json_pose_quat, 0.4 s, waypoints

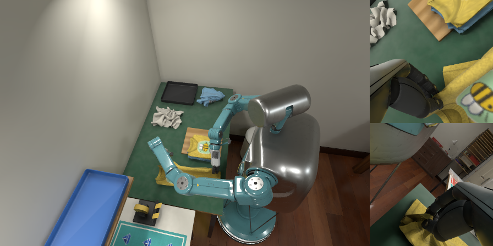R 278 67 67, -7 22 -97, -30 93 23, 0, tips 16 45 121, 22 56 125, 4 53 124. L 577 154 71, -14 44 -89, -27 84 46, 0, tips 17 -39 124, 22 -54 126, 6 -52 124. Base. Camera 164 594 1195, 30 -54 -78, -90 -43 -5
{"right": {"position": [0.278, 0.067, 0.067], "rotation": [0.018, 0.153, -0.981, -0.115], "gripper": 0.000, "thumb": [0.016, 0.045, 0.121], "index": [0.022, 0.056, 0.125], "middle": [0.004, 0.053, 0.124]}, "left": {"position": [0.577, 0.154, 0.071], "rotation": [0.037, 0.151, -0.959, -0.236], "gripper": 0.000, "thumb": [0.017, -0.039, 0.124], "index": [0.022, -0.054, 0.126], "middle": [0.006, -0.052, 0.124]}, "base": [0.000, 0.000, 0.000]}

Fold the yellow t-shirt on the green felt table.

{"right": {"position": [0.279, 0.063, 0.061], "rotation": [0.019, 0.154, -0.981, -0.115], "thumb": [0.020, 0.070, 0.107], "index": [0.019, 0.034, 0.114], "middle": [0.004, 0.045, 0.119]}, "left": {"position": [0.578, 0.149, 0.064], "rotation": [0.035, 0.152, -0.959, -0.236], "thumb": [0.020, -0.073, 0.106], "index": [0.019, -0.030, 0.114], "middle": [0.004, -0.043, 0.119]}}
